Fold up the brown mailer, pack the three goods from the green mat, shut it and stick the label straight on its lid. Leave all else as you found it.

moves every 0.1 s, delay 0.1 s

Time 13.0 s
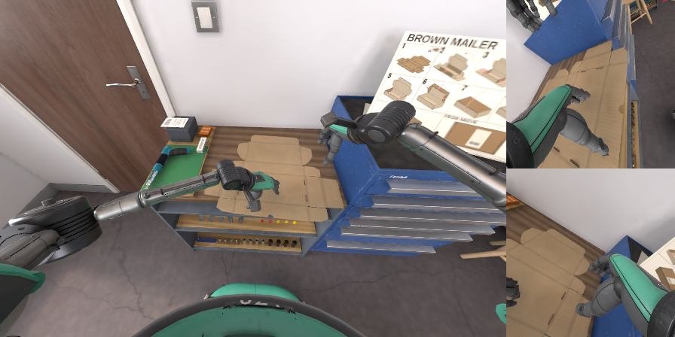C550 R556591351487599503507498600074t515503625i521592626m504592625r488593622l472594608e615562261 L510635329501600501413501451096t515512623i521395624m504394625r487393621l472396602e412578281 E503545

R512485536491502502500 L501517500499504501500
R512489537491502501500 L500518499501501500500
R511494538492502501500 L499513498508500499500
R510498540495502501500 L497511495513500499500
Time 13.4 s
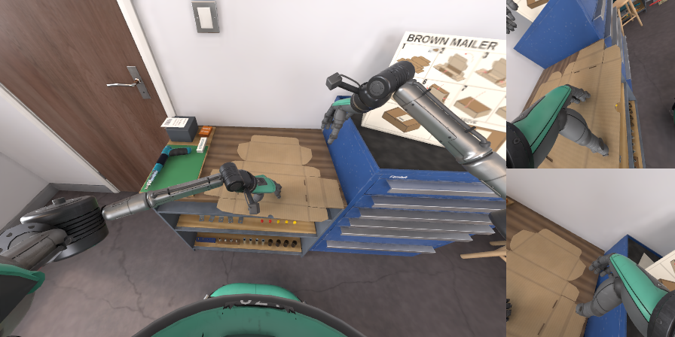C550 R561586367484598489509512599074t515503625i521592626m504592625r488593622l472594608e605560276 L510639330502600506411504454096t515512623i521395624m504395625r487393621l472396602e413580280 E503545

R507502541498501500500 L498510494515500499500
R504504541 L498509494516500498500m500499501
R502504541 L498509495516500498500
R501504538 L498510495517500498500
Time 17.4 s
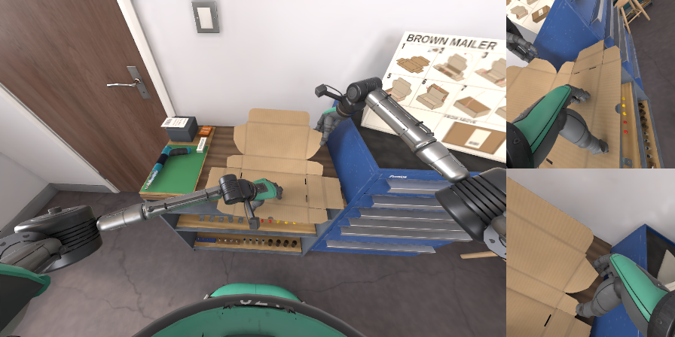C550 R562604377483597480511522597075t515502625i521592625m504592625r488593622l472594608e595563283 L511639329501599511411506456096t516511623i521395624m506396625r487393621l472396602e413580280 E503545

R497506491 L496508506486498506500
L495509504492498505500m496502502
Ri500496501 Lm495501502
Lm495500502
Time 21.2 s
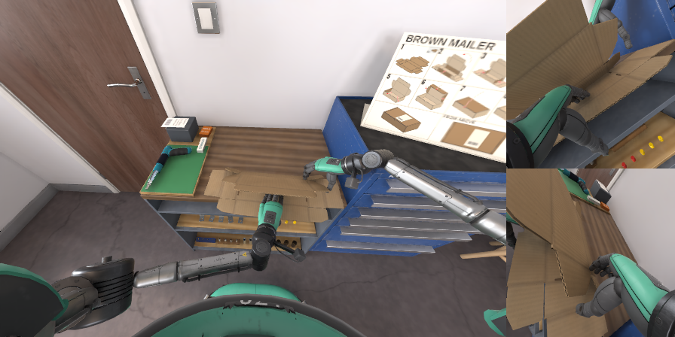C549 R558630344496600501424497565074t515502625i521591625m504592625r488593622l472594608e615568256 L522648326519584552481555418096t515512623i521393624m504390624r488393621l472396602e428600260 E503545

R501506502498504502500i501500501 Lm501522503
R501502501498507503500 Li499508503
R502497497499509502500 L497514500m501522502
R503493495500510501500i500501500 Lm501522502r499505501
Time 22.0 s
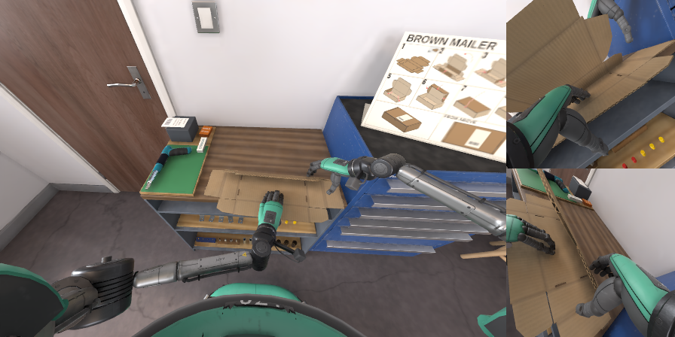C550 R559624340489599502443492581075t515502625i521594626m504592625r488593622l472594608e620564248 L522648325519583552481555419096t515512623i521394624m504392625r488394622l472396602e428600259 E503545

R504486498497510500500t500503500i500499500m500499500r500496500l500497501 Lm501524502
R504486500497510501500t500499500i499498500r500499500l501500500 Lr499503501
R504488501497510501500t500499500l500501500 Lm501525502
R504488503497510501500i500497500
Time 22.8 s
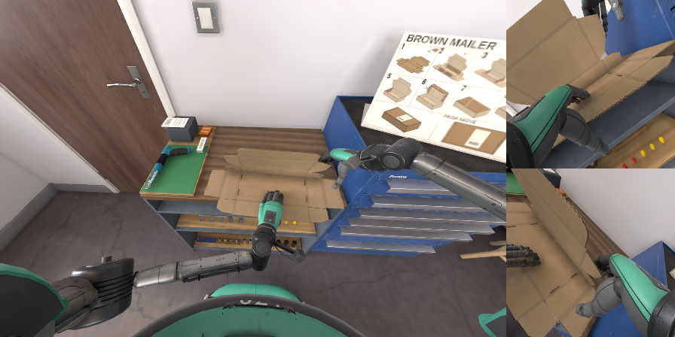C550 R562612340487599497470499596074t515502625i521591625m504591625r488592622l472593608e622560247 L522648325519583552481555419096t515512623i521395624m504392625r487394622l472396602e428600259 E503545

R501487509497510501500 Lm501527502
R500487513495511500500
R498486520494513499500 Lr499502501
R497486526493514499500
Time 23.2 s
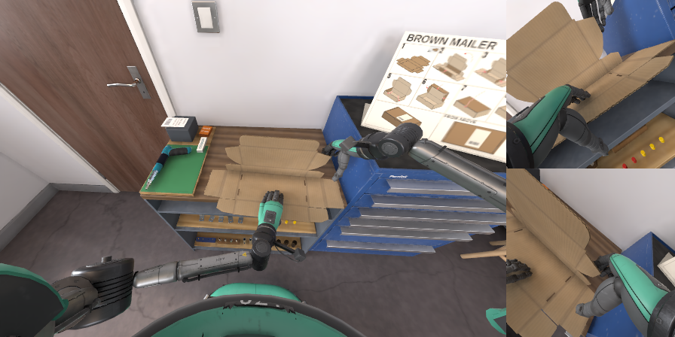C550 R562606345486599493487505599074t515502625i521591625m504591625r488592622l472593608e619561254 L522648325519583552481555419096t515512623i521395624m504392625r487394622l472396602e428600259 E503545

R498488528493514499500i501500500 Lm501528501r500501500
R498491529493513500500i500501500
R499495529495511500500 Li499505501
R502491523497508500500 Lr499500500
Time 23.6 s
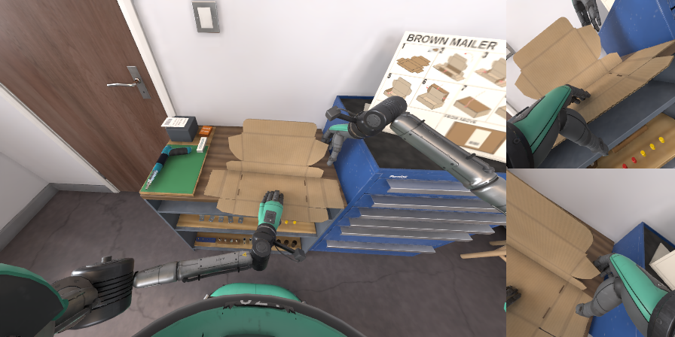C550 R561602357485598486506515599074t515502625i521591625m504591625r488592622l472593608e610564267 L522648325519583552481555419096t515512623i521395625m504392625r488394622l472396602e428600259 E503545

R509480513498504500500 Lm501529501
R515471505499502500500 Li499504501
R518468500 Li499503501
R514475498
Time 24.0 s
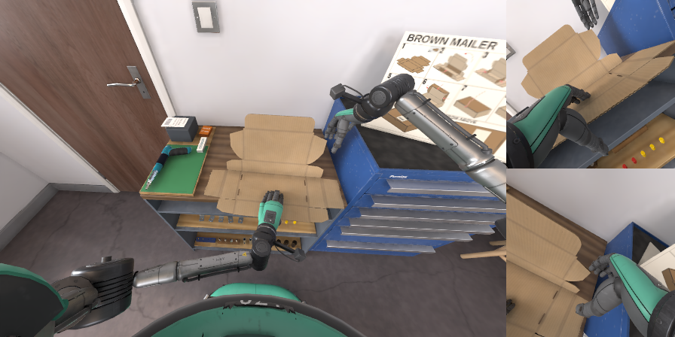C550 R566590359484598485511517598074t515502625i521592625m504591625r488592622l472593608e610561270 L522648326519583552481555419096t515512623i521396625m504393625r487394622l472396602e428600259 E503545

R507488500 Lm501529501
Li499502501
Lr500499500
Li498502501
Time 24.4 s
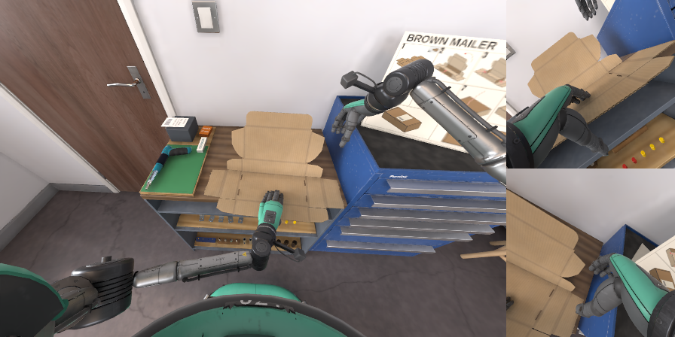C550 R568587359484598485511517598074t515502625i521592625m504591625r488592622l472593608e611559269 L522648325519583552481555419096t515512623i521395624m504392625r487393622l472396602e428600259 E503545

Lm501530501
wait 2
R500502502 Lm500531501
hold
Li499502501
hold
R500501504 Li499501501
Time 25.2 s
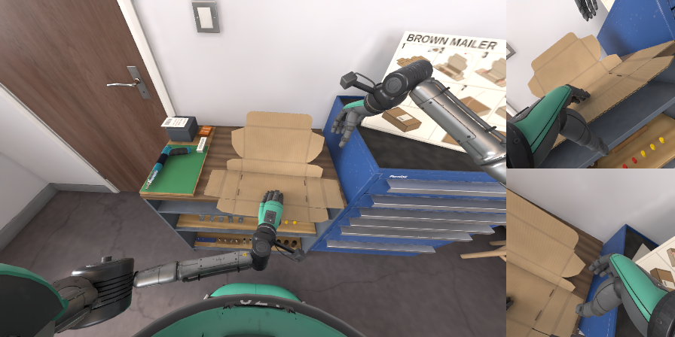C550 R568587359484598485511517598074t515502625i521592625m504591625r488592622l472593608e611560269 L522648325519583552481555419096t515512623i521395624m504392625r487393622l472396602e428600259 E503545

R501505514498500500500 Lm501532501
R501510525497500501500
R498514529496500501500
R495518527497499500500
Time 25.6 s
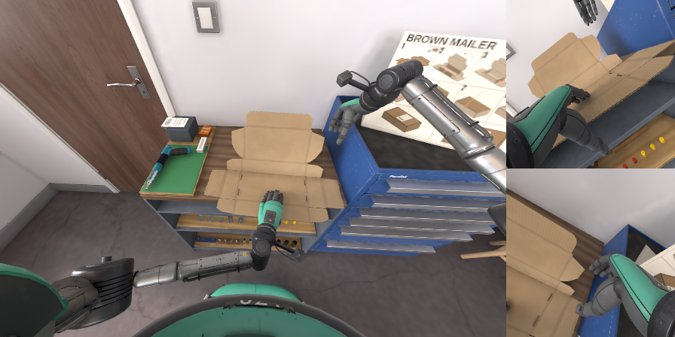C550 R567591367483597481510521597074t515502625i521592625m504591625r488592622l472593608e605560276 L522648325519583552481555419096t515512623i521395624m504392625r487393622l472396602e428600259 E503545

R492522522
R489525516499500500500 Li500501500
R488527510e489505506 Lm500532500
R489526504
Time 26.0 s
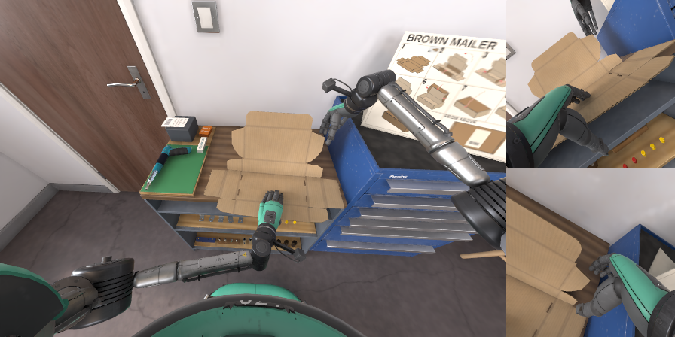C550 R563601374484596478509523597074t515502625i521592625m504591625r488592622l472593608e598562281 L522648326519583552481555419096t515512623i521395624m504393625r487393622l472396602e428600259 E503545

R493515495
R496502485501500500500
R498493476502500500500
R497492469504499500500
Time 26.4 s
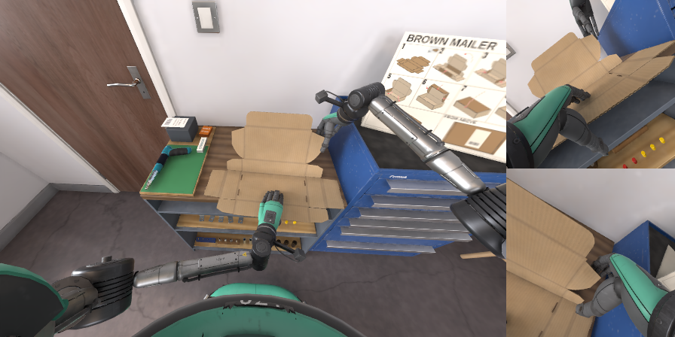C550 R560603367484597480509521597074t515502625i521592625m504591625r488592622l472593608e602564277 L522648326519583552481555419096t515512623i521395625m504393625r487393622l472396602e428600259 E503545

R499497463506495499500 Li500499500
R503503460507490499500
R504509463508486500500
R504513468508484501500
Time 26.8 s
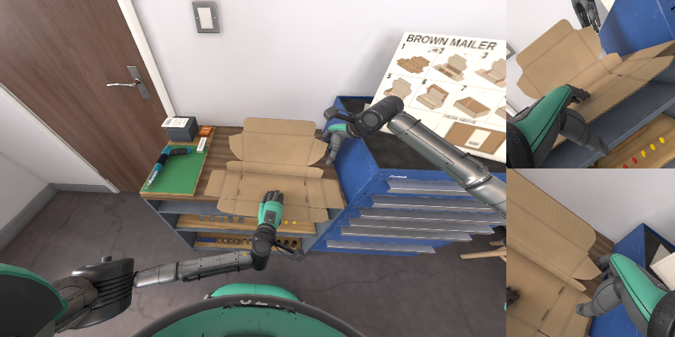C550 R561603351487599490497510599075t515502625i521592625m504591625r488592622l472593608e615564260 L522648326519583552481555419096t515512623i521394624m504393625r487393622l472396602e428600259 E503545

R503516473506484501500
R502518479505485501500
R501520485505485501500
R499523489505484500500 Lm500532501
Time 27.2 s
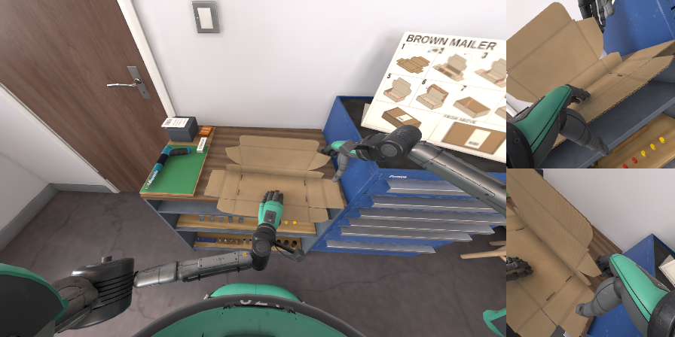C550 R562611341487599497474500597075t515502625i521592625m504591625r488592622l472593608e621561248 L522648326519583552481555419096t515512623i521394624m504393625r487393622l472396602e428600259 E503545

R497523494504483499500i501498501
R496522498503483499500
R494522501503484499500
R494524503503484499500
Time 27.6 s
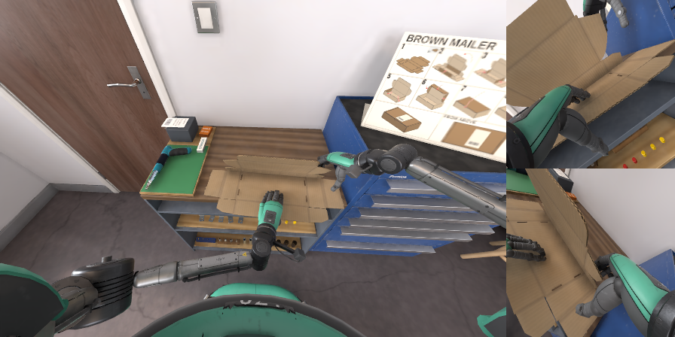C550 R560620339489599500451494587074t515502625i521592626m504591625r488592622l472593608e621562247 L522648326519583552481555419096t515512623i521394624m504393625r487393622l472396602e428600259 E503545

R494523506503484499500e493509509
R495522508502484498500 Li499501500
R497520511500484496500i500499500
R498518512499485495500i500499499
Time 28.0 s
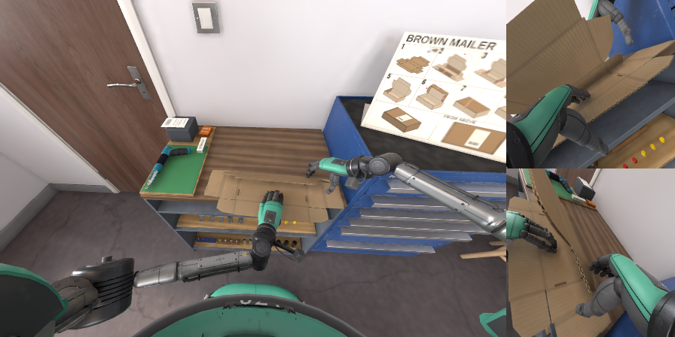C550 R558629342491600501432493573074t515502625i521592626m504591625r488592622l472593608e617567252 L522648326519583552481555419096t515512623i521395624m504393625r487393622l472396602e428600259 E503545

R499513507498489495500
R500510500498493495500
R500508497499496495500
R500508496i502496501
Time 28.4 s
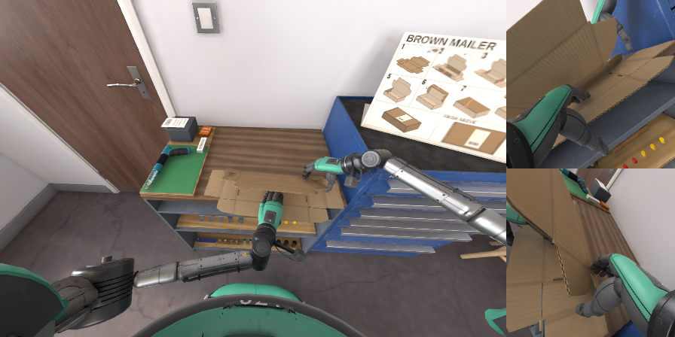C550 R558631344497600500423497564076t515502625i519594624m504591625r488592622l472593608e614569256 L522648326519583552481555419096t515512623i521395624m504393625r487393622l472396602e428600259 E503545

R500508496498500497500i503495501 Li500499500
Ri503493502
Li500499499
Ri503492502
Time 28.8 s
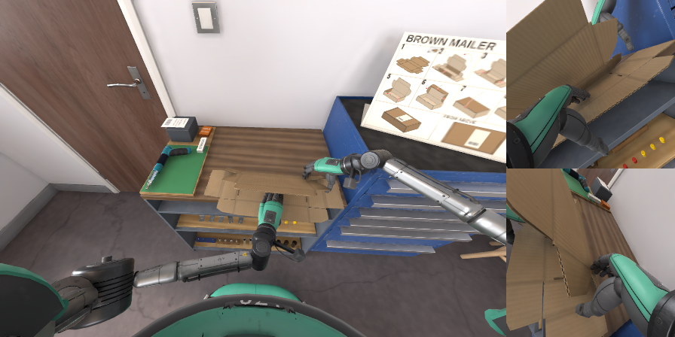C550 R558631344498600501424498565076t515502625i519595625m504591625r488592622l472593608e615569256 L522648326519583552481555419096t515512623i521394624m504392625r487393622l472396602e428600260 E503545

Ri504491502
hold
Ri504490501 Li500499499
Ri504490501
Li500498499
Ri504490501
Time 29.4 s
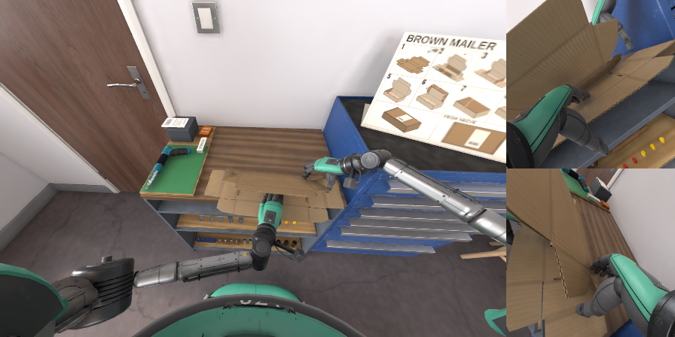C550 R558631344497600501424497565075t515502625i520594625m504591625r488592622l472593608e615569256 L522648326519583552481555419096t515512623i521394624m504393625r487393622l472396602e428600259 E503545

Ri504489501 Li501497498
hold
Ri504488501 Li500496498
R500508496497498498500 Li500496498
hold
Ri504487500 Li500495498
hold
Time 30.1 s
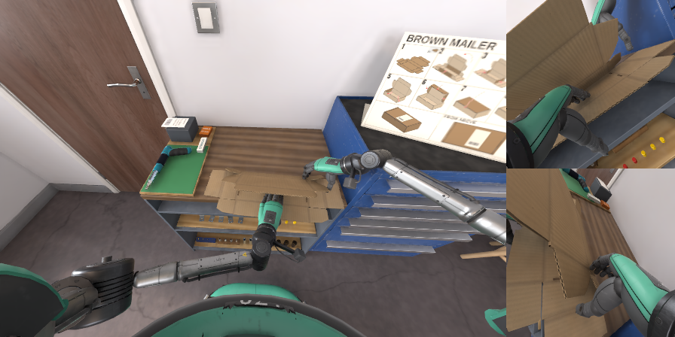C550 R558631344497600501424498565075t515502625i521593625m504591625r488592622l472593608e615569256 L522648326519583552481555419096t515512623i521393624m504392625r487393622l472396602e428600259 E503545

Li500495498m499532501
R500508496 Li500501500
R501505498497499500500i504486501 Li500503501
R501502499498500503500
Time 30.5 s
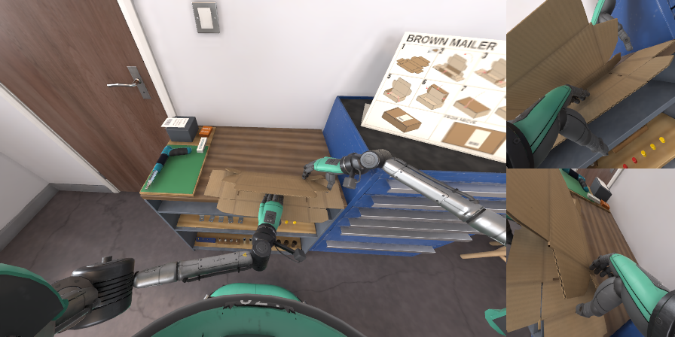C550 R558631344497600500424497565075t515502625i521593625m504591625r488592622l472593608e614569256 L522648325519583552481555419096t515512623i521394624m504393625r487393622l472396602e428600259 E503545

R501497496499506504500i503486501
R501491491500512504500
R502488490499513503500
R503488492499511502500i501494501
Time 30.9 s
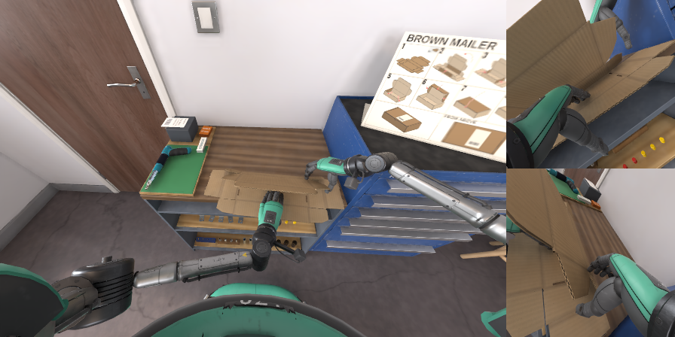C550 R558627342490600501435493575070t515502625i524584626m504591625r488592622l472593608e618566251 L522648326519583553481556419096t515512623i521394624m504393625r487393622l472396602e428600259 E503545

R504488495498510501500i501498501
R504487496498510501500i499501500
R504487498498510501500i498502500
R504487500497510501500i498503499
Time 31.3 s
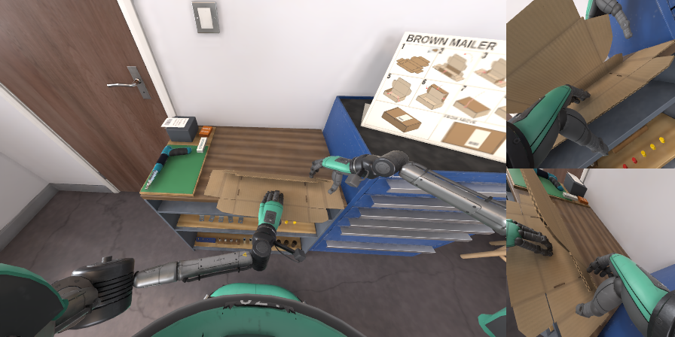C550 R560622340489599501447493585071t515502625i524585626m504591625r488592622l472593608e621562248 L522648325519583552481555419096t515512623i521394624m504393625r487393622l472396602e428600259 E503545

R504487501497510501500i499503500
R504487501497510500500i499503499
R504488503497510500500i499503500
R503488505497511501500i498502500
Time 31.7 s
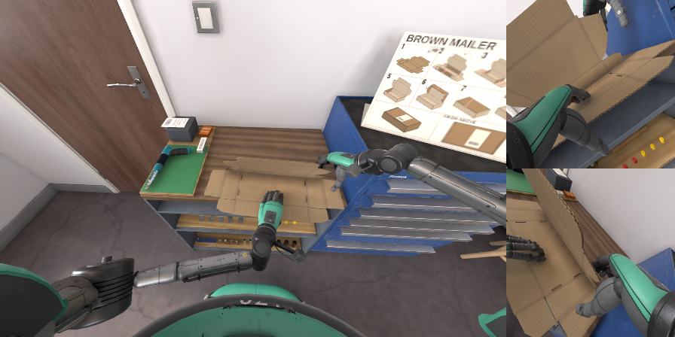C550 R562616340488599498461497592074t515502625i522590626m504591625r488592622l472593608e622560247 L522648326519583552481555419096t515512623i521394624m504393625r487393622l472396602e428600259 E503545

R503488505497511501500i499501500
R503487506497510501500
R501485511496511500500
R498484516495512500500 Li501500500
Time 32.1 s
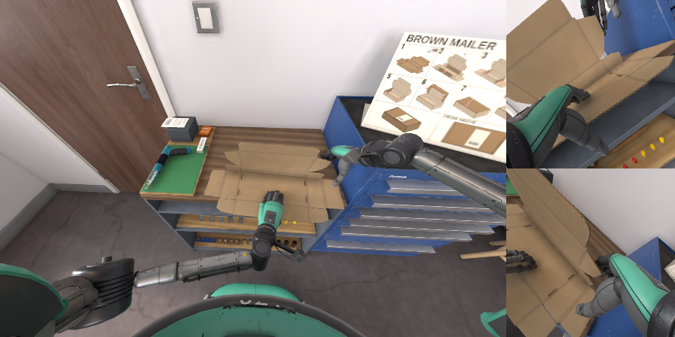C550 R562610342487599496477501597074t515502625i521592626m504591625r488592622l472593608e621561249 L522648326519583552481555419096t515512623i521394624m504393625r487393622l472396602e428600259 E503545

R497486519495512500500
R497489519495511499500e489504522
R498492518495509499500
R499493517496508500500
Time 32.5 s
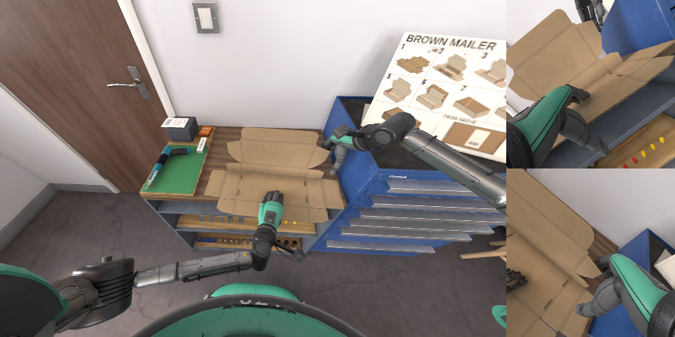C550 R561604349487599490493509599074t515502625i521592626m504591625r488592622l472593608e616563258 L522648326519583552481555419096t515512623i521394624m504393625r487393622l472396602e428600259 E503545

R499496514497507500500
R500497511497505499500
hold
R500501503
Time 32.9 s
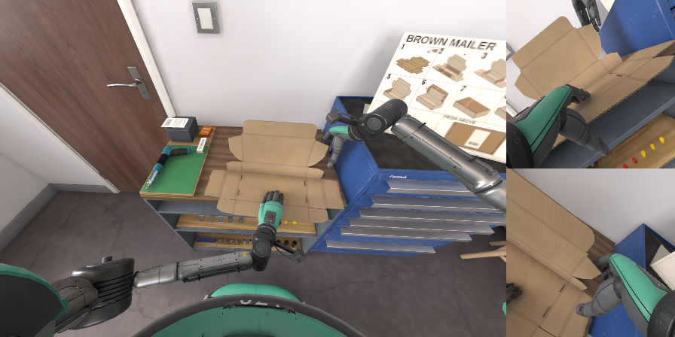C550 R561603353486598487501513599074t515502625i521592626m504591625r488592622l472593608e613564263 L522648326519583552481555419096t515512623i521394624m504393625r487393622l472396602e428600259 E503545

Li500500499
hold
R501499502t500502500i500498500m500497500r500498500l500497501
R507488504500501501500t500507500i500492500m500492500r500493500l500492501 Li500499499m500531501
R513475507499503501500t500511500i500489500m500488500r500489500l500488501 Li500498499
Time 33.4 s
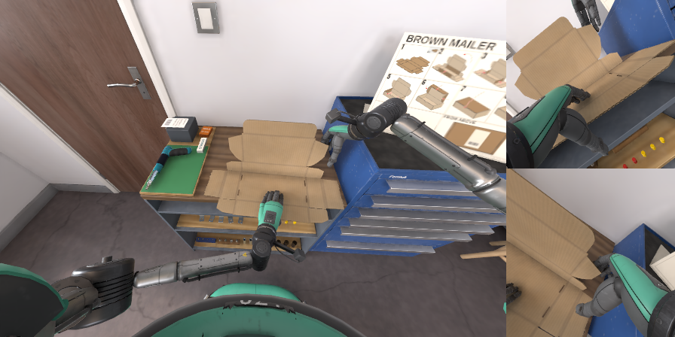C550 R562601353486598488501513599069t515504625i521589625m504588625r488589622l472589609e613563263 L522648326519583552481555419096t515512623i521395624m504393625r487393622l472396602e428600259 E503545

R516470508499503500500t500511500i500489500m500489500r500489500l500491500
R515473505499503500500t500508500i500495500m500495500r500495500 L497512499i500497498
R513486492502503499500t500503500i500496500m500498500r500497500 L497499499
R509500478505503497500t500498500i500499500 L496484499492500502500
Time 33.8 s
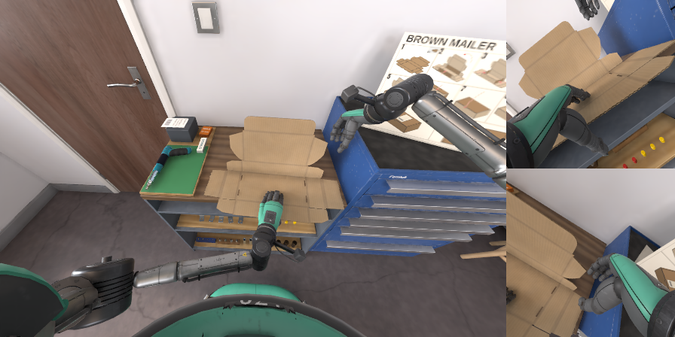C550 R568590353486598489506512599049t515515625i521579626m504578625r488579622l472580609e616559262 L522647325518584551481554418096t515512623i521395624m504397626r487393622l472396602e428600259 E503545

R504509470507503496500t500505499i500495499m500497499 L496476497490504503500i500497499
R499511469509503497500t500502500i500499500m500499500 L495474496489509504500i500498499m500516499e480487515
R495516472510501497500t500506499i500497500m500499500 L493475496489512505500i500499500m500492501
R493521477510500497500t500499500i500501500m500501500 L491479495489513506500m500479501
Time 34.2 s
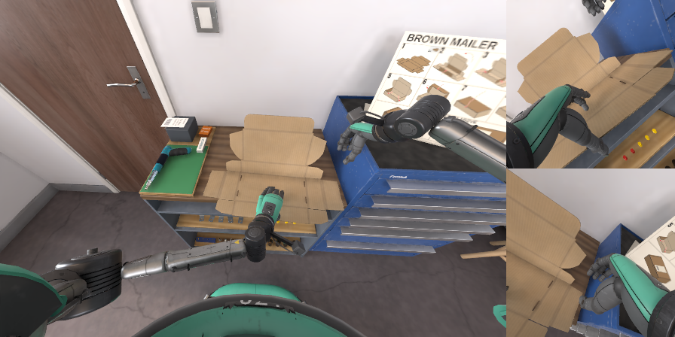C550 R569595341490600503510498599044t515518624i521576625m504577625r488578622l472580609e623555248 L520637323518591537468541415089t515512623i521395625m504420626r487393622l472396602e420595264 E503545

R492525480511499497500i500501500m500501500 L492485497491514506500m500478500
R491527481511498497500 L492490500495514507500m500482498
R491528480511498497500 L492494506500514507500
R491527480511499497500 L491497512504514508500
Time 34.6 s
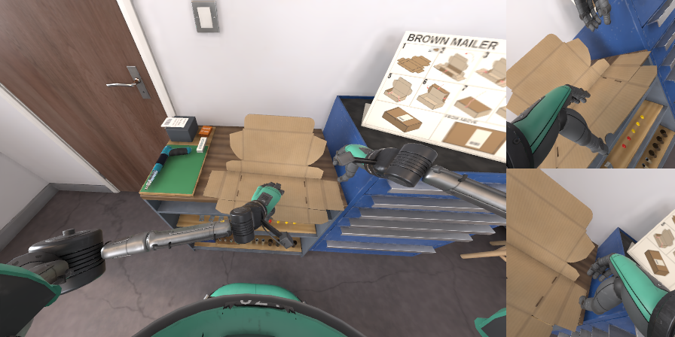C550 R566606333495598519508481598046t515517624i521577625m504578625r488578622l472580609e626553239 L516632322515595527447531421096t515512623i521394624m504395626r487393622l472396602e413588270 E503545

R490525478510498497500 L490498517506514508500
R488523477510498497500 L490497521507514508500
R486521476510498498500 L489498525507514508500
R485519475509498499500 L489498526507514508500e492477517
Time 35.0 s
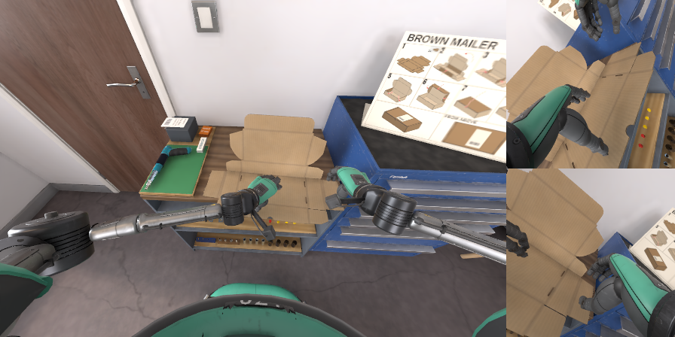C550 R561616324497594534505466594046t515517624i521577625m504578625r488578622l472580609e626555233 L512631331509594534428530437096t515512623i521394624m504394625r487393622l472396602e409580276 E503545

R484517475508497498500e498509493 L490498526507514507500
R483517475508497498500e495513494 L491499526506514507500
R482516476509498499500 L493500524506514508500
R481517477509498499500 L494499521507514508500
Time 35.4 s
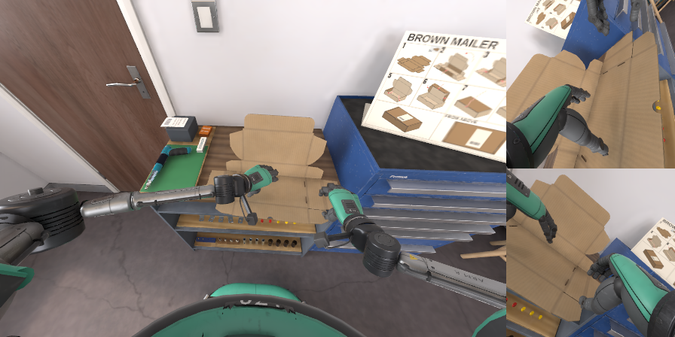C550 R554623314498589546502454589046t515517624i521577625m504578625r488578622l472580609e624560230 L508630343506591542413526457096t515512623i521394624m504394625r487393622l472396602e407570283 E503545

R480519480509498498500 L497500516506514508500
R479521483510497498500 L499501513505514508500
R478523489510496499500 L501504510504515509500
R478524494510495500500 L500507509503515510500
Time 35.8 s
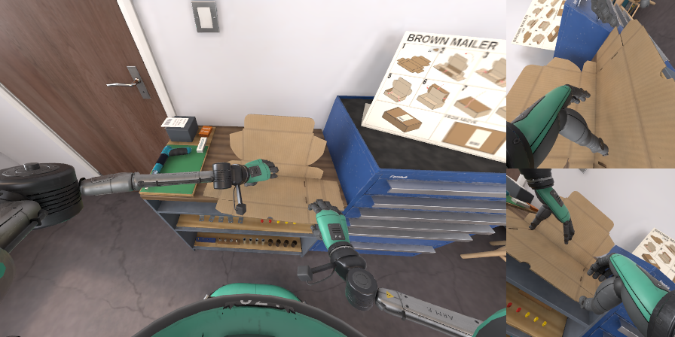C550 R545631307497581558497442581046t515517624i521577625m504578625r488578622l472580609e618572225 L507631349505588548404517479096t515512623i521394624m504394625r487393622l472396602e410561291 E503545

R478524497509494500500 L501510507502514510500
R477524499508493500500 L500513506501513509500
R477523503507494501500 L500515503501510507500
R478521505506494501500e482520508 L499517502501505504500
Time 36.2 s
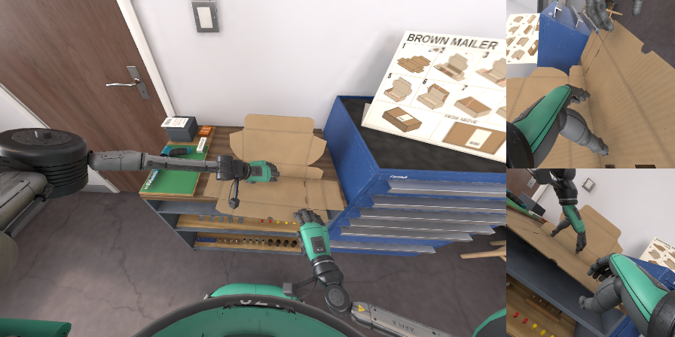C550 R535641307491573568491432573046t515517624i521577625m504578625r488578622l472580609e610583224 L507636352502587550400504498096t515512623i521394624m504394625r487393622l472396602e417551298 E503545

R485513512 L500519499500502502500
R494505520501499500500 L500518499
R500501523 L499515499
R502499524 Lt504499501
